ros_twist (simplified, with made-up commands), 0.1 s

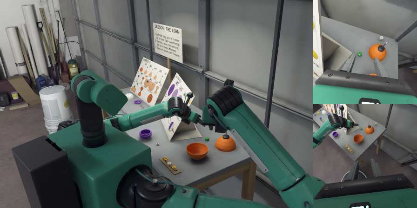R 389 -229 397, 51 43 -75, 60 -80 -5, 36. L 720 117 153, 72 -11 -68, -13 -99 3, 56. Base. Camera -292 -696 871, 60 68 -42, 73 -68 -7

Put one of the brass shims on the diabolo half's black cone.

right_twist: {linear: {x: 0.104, y: 0.217, z: -0.043}, angular: {x: -0.10, y: -0.08, z: 0.67}}
right_gripper: {position: 0.036}
left_twist: {linear: {x: -0.157, y: 0.180, z: -0.020}, angular: {x: -0.12, y: 0.02, z: 0.10}}
left_gripper: {position: 0.056}
cmd_vel: {linear: {x: 0.000, y: 0.000}, angular: {z: 0.00}}
